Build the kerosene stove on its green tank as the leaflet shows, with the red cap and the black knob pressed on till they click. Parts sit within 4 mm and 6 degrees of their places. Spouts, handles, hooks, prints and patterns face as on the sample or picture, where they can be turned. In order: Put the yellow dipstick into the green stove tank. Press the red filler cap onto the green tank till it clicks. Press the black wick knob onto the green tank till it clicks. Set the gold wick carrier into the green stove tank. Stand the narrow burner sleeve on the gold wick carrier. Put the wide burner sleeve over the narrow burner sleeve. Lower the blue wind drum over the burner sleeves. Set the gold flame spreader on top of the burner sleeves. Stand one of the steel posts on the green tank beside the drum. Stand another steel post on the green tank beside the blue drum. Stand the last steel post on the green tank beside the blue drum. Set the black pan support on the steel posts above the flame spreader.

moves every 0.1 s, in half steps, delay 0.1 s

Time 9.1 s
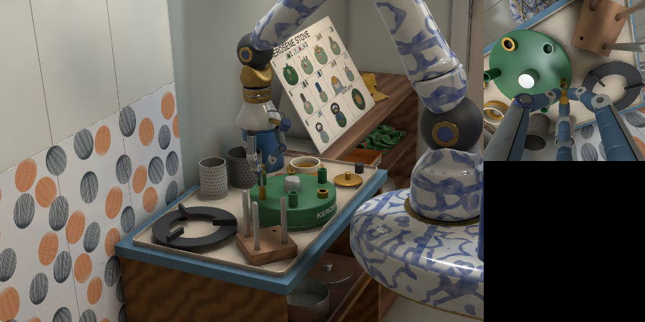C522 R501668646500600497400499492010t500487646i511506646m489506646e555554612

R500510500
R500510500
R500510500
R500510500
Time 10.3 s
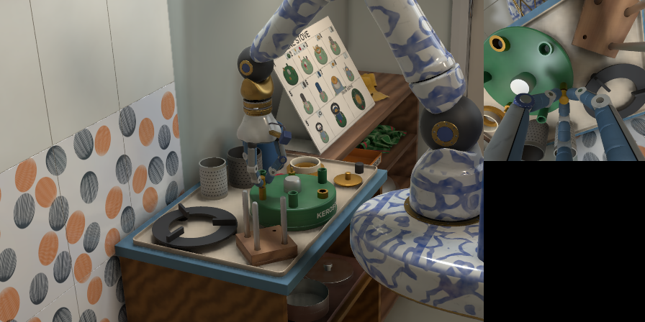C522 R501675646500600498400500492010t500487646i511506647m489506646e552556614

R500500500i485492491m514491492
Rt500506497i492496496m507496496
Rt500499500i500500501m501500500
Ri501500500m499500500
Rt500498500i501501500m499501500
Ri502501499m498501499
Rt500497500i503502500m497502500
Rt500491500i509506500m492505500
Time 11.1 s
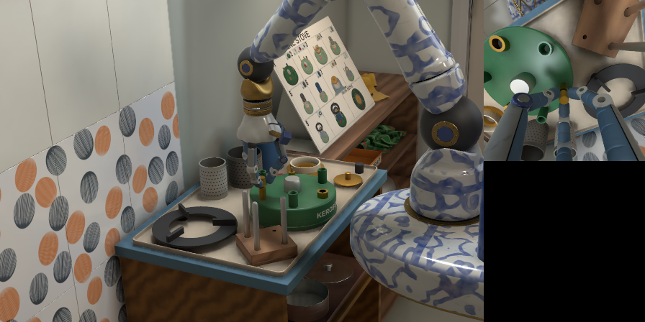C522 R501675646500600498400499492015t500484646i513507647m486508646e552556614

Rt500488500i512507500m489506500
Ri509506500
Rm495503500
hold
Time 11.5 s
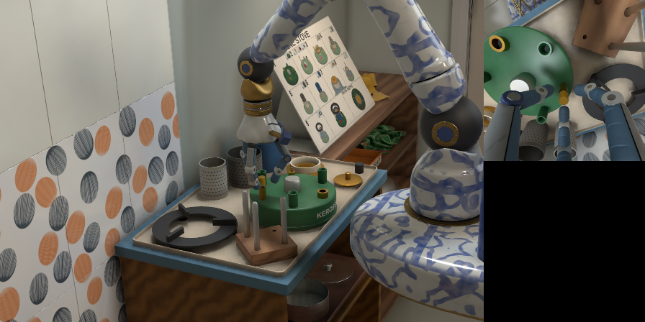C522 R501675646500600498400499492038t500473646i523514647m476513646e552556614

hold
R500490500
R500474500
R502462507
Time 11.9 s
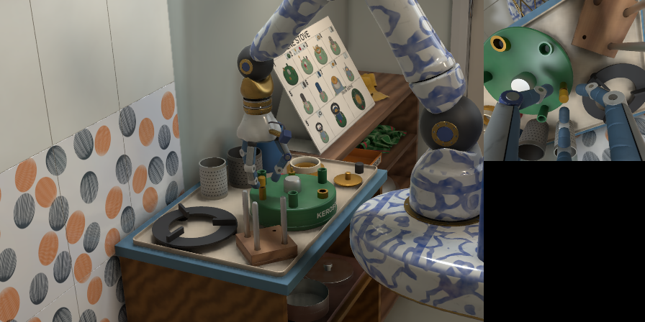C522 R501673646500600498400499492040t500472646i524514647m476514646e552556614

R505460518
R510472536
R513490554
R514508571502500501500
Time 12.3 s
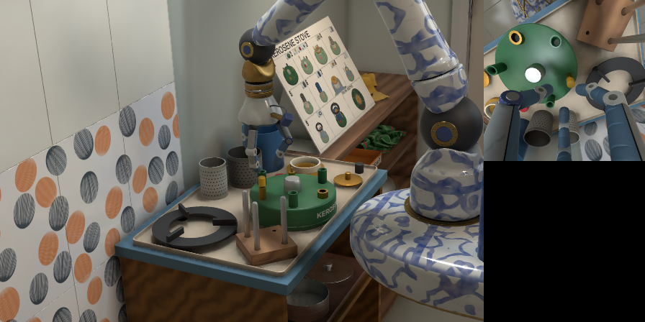C522 R503666651499600497400499492040t500472646i524515647m476514646e556554614

R519520583
R521524590
R520524592
R521526590502502499500
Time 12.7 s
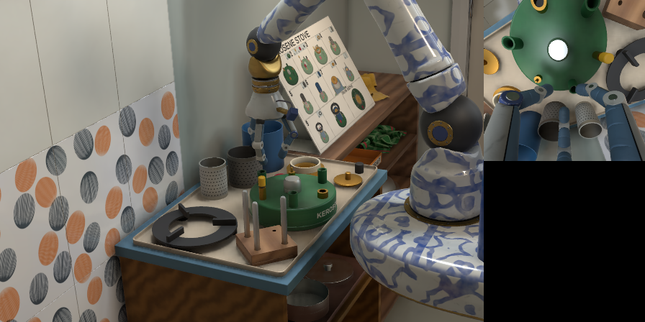C522 R507671670499600498400499492040t500472646i524515647m476514646e553558622

R522526588e480532544
R518526579
R514530565
R510540549
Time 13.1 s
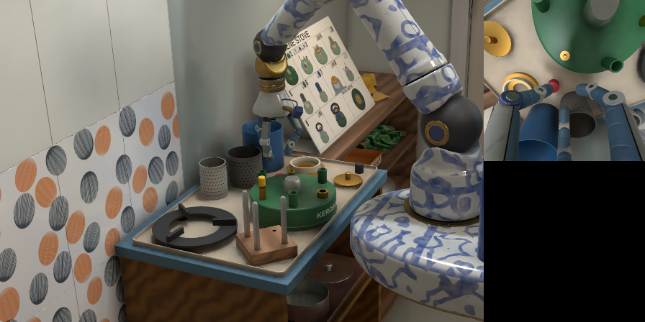C522 R511677688500600499400500492040t500472646i524515647m476514646e549565633

R506550535
R504552522
R503544509
R501526502
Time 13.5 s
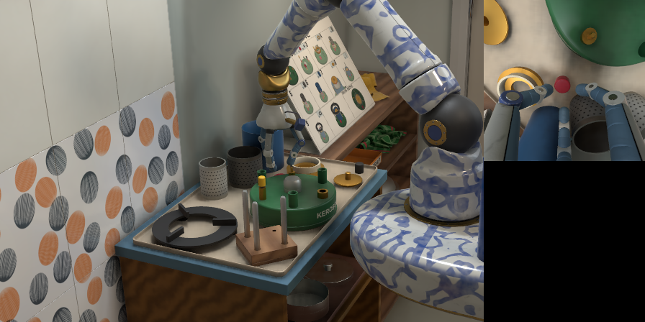C522 R512687695500600499400500492040t500472646i524515647m476514646e546572641

R500510500
hold
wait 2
R500502500
R502512499502500501500
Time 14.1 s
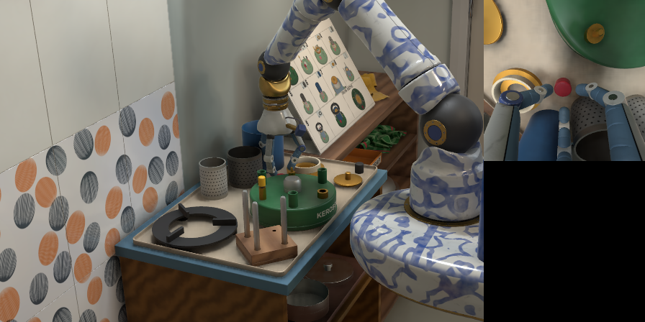C522 R512690695500600499400500492040t500472646i524515647m476514646e545573642

R504524499
R504528499
R502526499
R502514499
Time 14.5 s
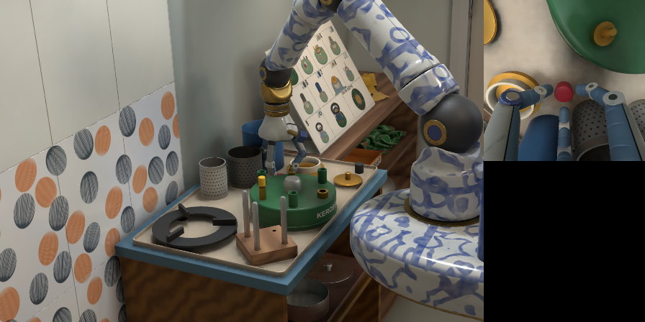C522 R513694695500600500400500492040t500472646i524515647m476514646e545575644

R500504500
R500500500
hold
Rt500502500i497498499m502499500
Rt500504500i495497499m504498500
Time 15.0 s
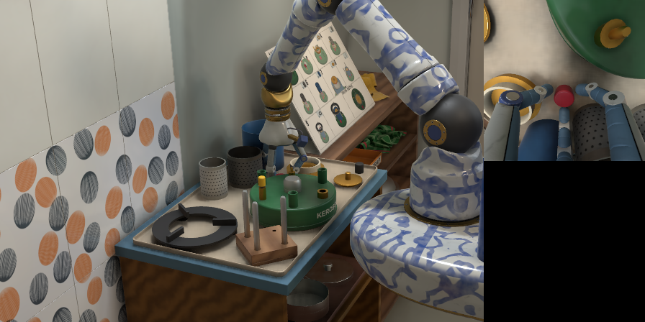C522 R513696695500600500400500492040t500472646i524515647m476514646e544576644

Rt500504500i495497500
Rt500504500m504498500
Rt500504500i497498500m504498500
Rt500504500i496497500m504498500
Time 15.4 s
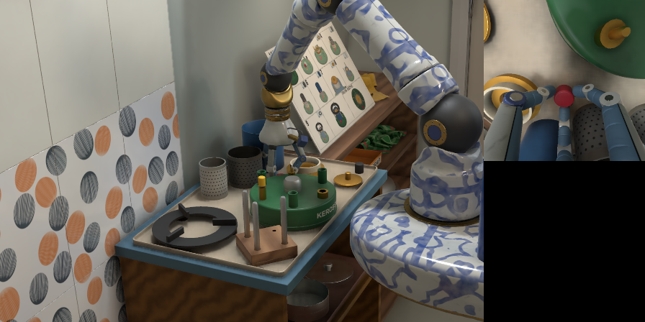C522 R513696695500600500400500492030t500477646i520512647m480512646e544576644

Rt500499500i500499500m504498500
Rt500511495i485491492m515491492
Rt500524487i470483479m529483480
Rt500533479i461478466m537478467
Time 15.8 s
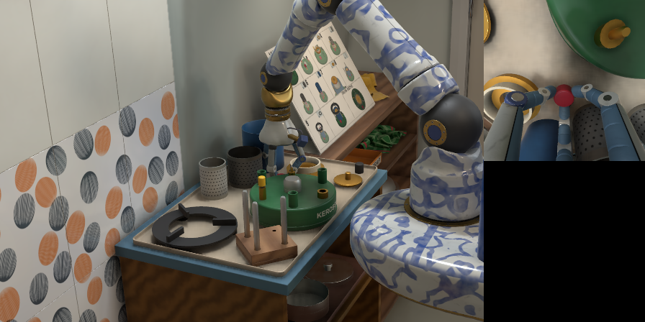C522 R513696695500600500400500492026t500478646i518510646m483510646e544576644

Rt500532480i462479468m536479469
hold
Rt500530481i463478468m536480470
hold
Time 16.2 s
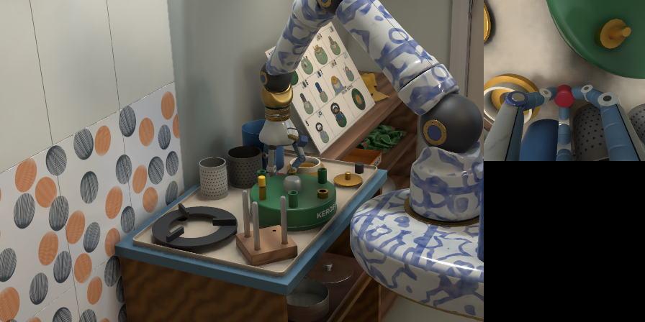C522 R513696695500600500400500492024t500480645i517511646m483509645e544576644

hold
R500480500
R501460496
R505446489
R510440482500502500500
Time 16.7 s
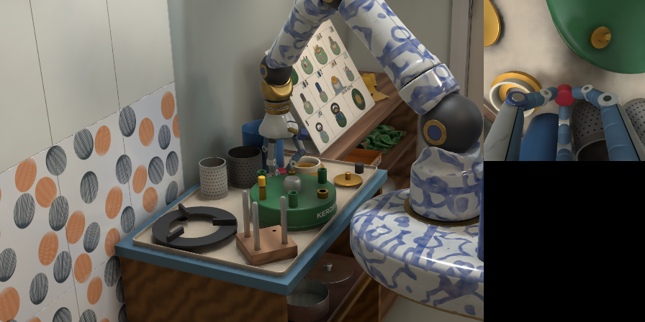C522 R514690694500600500400500492023t500481644i517511646m483509645e545574642

R512442472
R515448463
R518458453
R523464444
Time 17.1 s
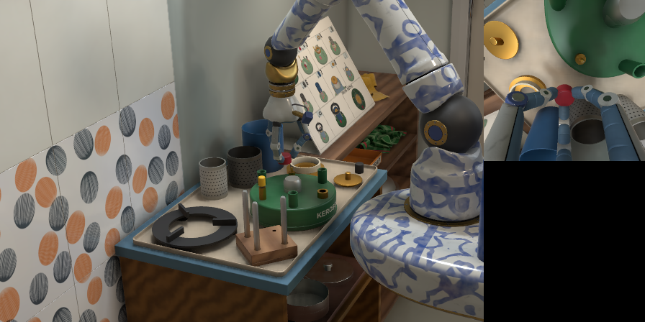C522 R516678687499600501400499493023t500481644i517511646m483509645e551565635

R526472435
R531478426
R534484416
R538488409
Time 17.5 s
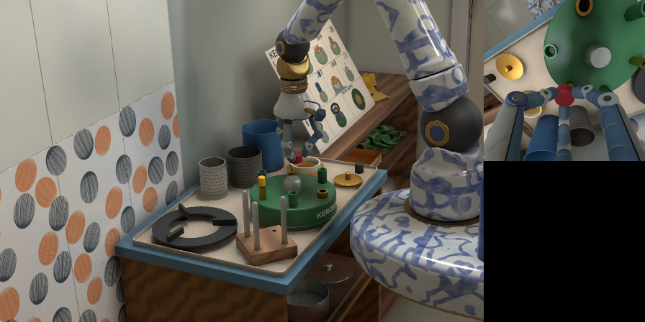C522 R522672672499600501400499493023t500481644i517511646m483509645e558556624

R539494405t500529483i463477468m537481470
R538500407
R532510422
R525518439
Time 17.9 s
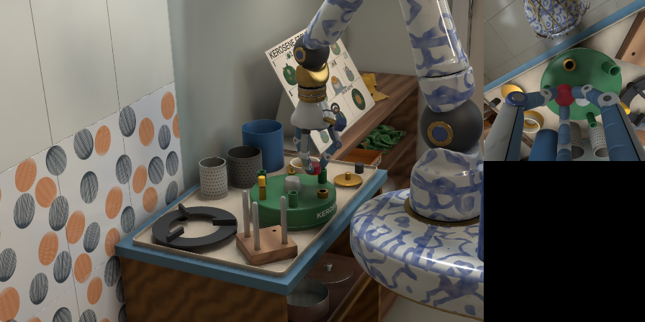C522 R531672652499600501400499494023t500481645i517510646m484509645e569550612

R514526460
R508528480
R502518492
hold
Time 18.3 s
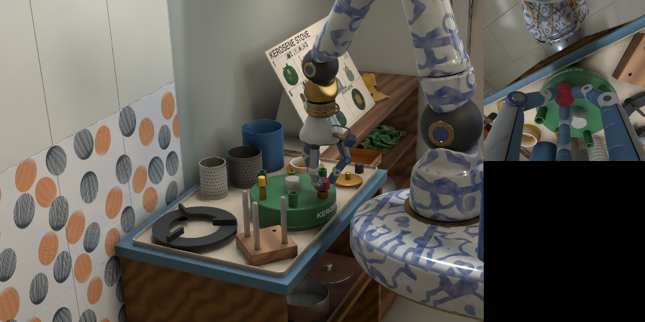C522 R534677645500600500400500494023t500481645i517510646m484509645e570549610

hold
hold
R499502502
R499504502502500501500
R498508501
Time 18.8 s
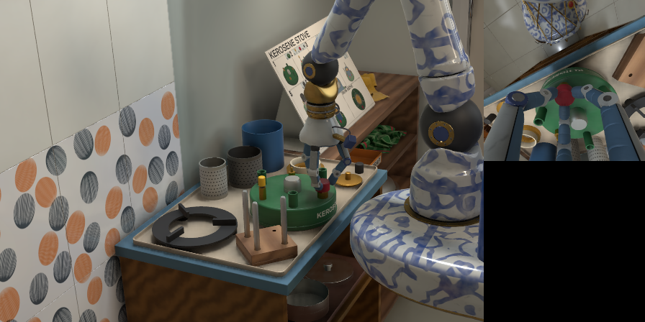C522 R534677645500600500400500494023t500481645i517510646m484509645e569549610

R499510502
R499510502
R500510500
R498512499
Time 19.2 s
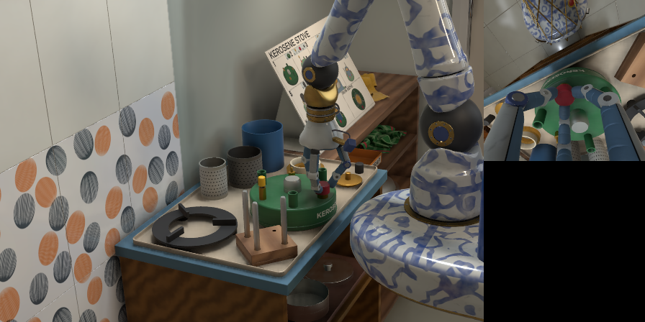C522 R534679645500600501400500494023t500480645i518510646m484509645e568550611

R498512501
R499512502
R498514501
R498518501
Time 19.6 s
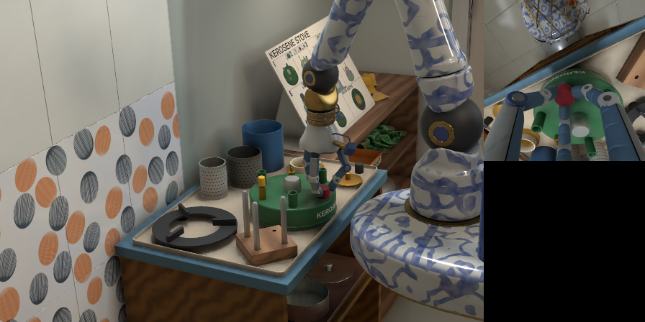C522 R534681645499600501400499494023t500480645i518510645m484509645e566550613

R498522501t500530482i462479469m535480470
R498500501
hold
hold
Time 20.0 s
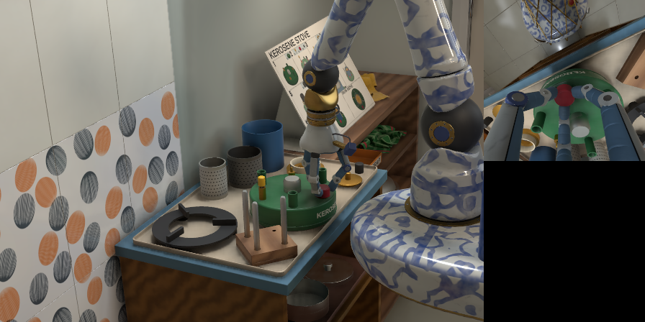C522 R533681645499600501400500494023t500480645i518510645m484509645e566550612

hold
hold
hold
R500500500500500500500
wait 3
Rt500526485i467481475m531482476
Rt500512495i484491492m515492492
Rt500499500i500500501m500500501
Rt500499500i501500500m499500500
Rt500499500i501501500m499501500
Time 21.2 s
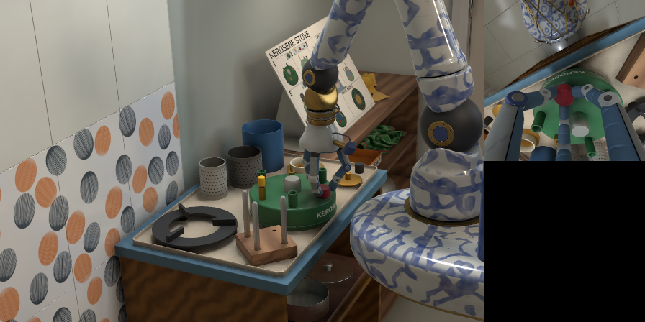C522 R533681645500600501400500493026t500478646i519511646m482510646e566550612

Rt500499499i501501499m499501499
Rt500496500i503502500m496502500
Rt500494500i505503500m494504500
Rt500494501i505503501m494504501
Rt500497501
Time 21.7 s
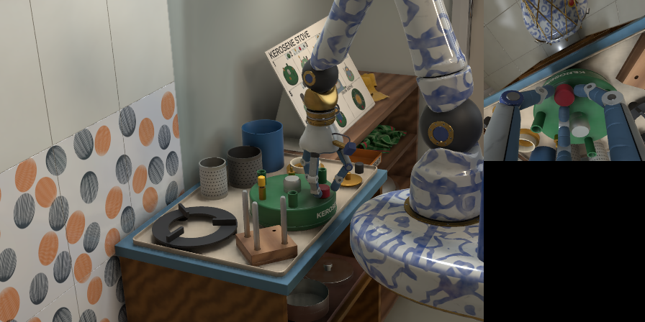C522 R533681645500600501400500493037t500473645i523513646m478512646e566550612

R500498500
R499486502
R499472502
R505464510
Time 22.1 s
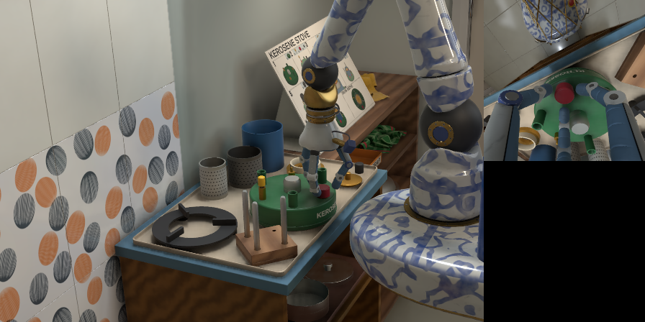C522 R533679645499600501400500494042t500471646i525514647m475514646e567550612

R510464522502498501500
R518474537
R524484551
R530494567498498499500
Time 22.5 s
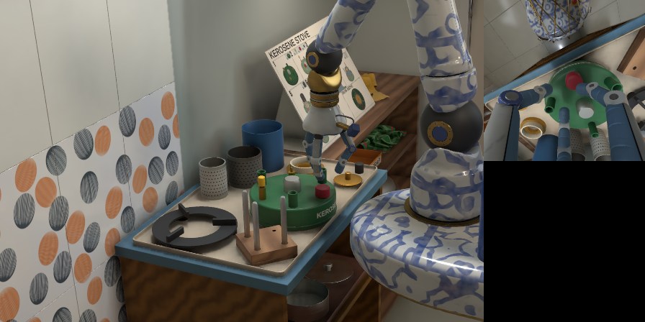C522 R536672651499600501400499492042t500471646i525514647m475514646e573548609

R538504580
R544514589500496500500
R544520590
R543522592501496498500
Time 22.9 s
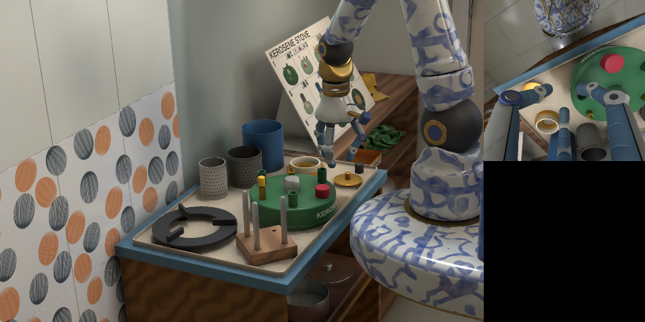C522 R545674669499600500400499490042t500471646i525514647m475514646e571550617

R543524592
R543528592502498501500
R543530592502496501500
R541532587
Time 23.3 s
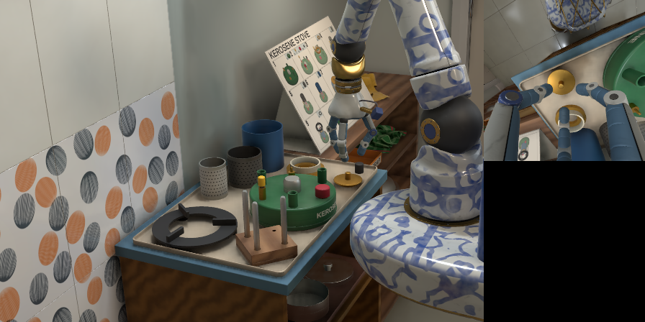C522 R554680689499600500401499488042t500471646i525514647m475514646e568556632

R537534580502498499500
R526534558
R515532532
R505520512502500501500
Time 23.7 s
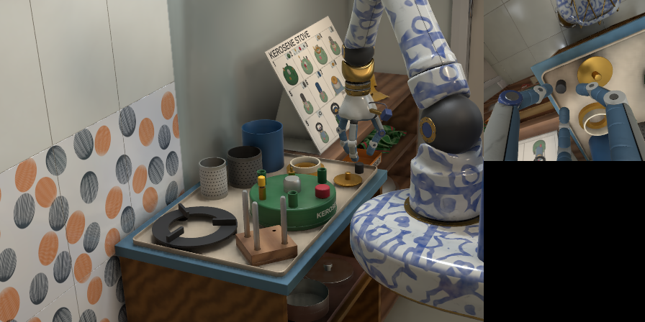C522 R561687704500600500401500486042t500471646i525514647m475514646e568565646

R501506504
hold
hold
R501514498t500501500i498499500m501500500
R501526498t500504500i496498500m504498500
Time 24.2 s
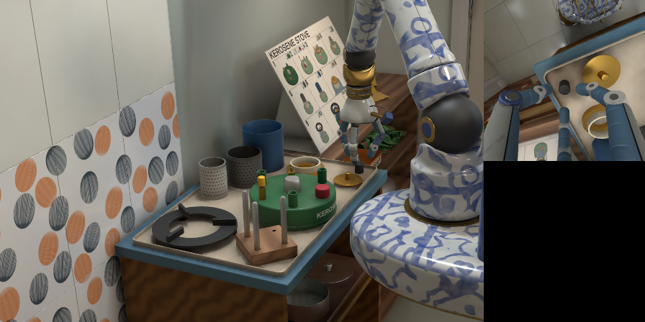C522 R562689705499600501401500486042t500471646i525514647m475514646e568567648

R500530500t500504500i496498500
R500524500t500504500i496498500m504498500
R501514498t500504500i496498500m504498500
R501504498t500504500i496498500m504498500
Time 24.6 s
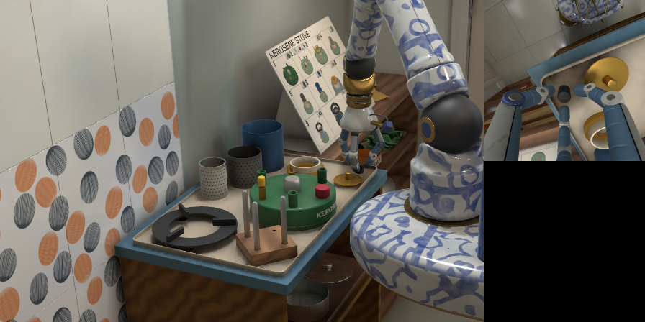C522 R562695705500600501401500486034t500475646i522512647m479513646e567569652

R500500500t500504500i496498500m504498500
Rt500504500i496498500m504498500
Rt500504500i496497500m504497500
Rt500504500i496497500m504497500
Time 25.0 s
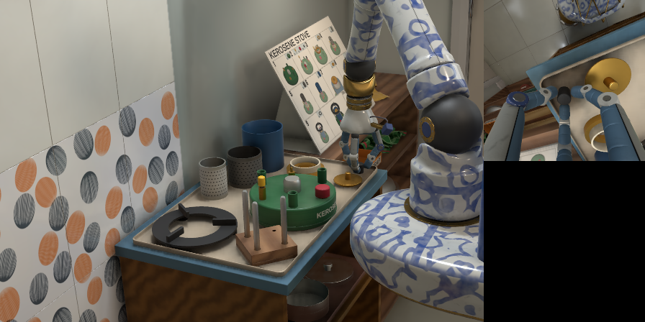C522 R562695705500600501401500486024t500480646i517510647m483510646e567570652

Rt500504500i495497500m504497500
Rt500499500i499500500m504498500
Rt500506497i491495495m508495496
Rt500520489i475486482m523487483
